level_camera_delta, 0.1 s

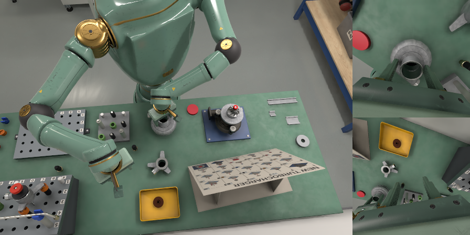R -177 758 148, 0 100 0, -82 0 -58, 58. L -48 943 424, 0 100 1, -81 0 -59, 66. Base. Camera 1014, 1 91 42, 100 -1 0

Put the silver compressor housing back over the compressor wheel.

R500500500500500500500 L500503500500500500500 B500500500
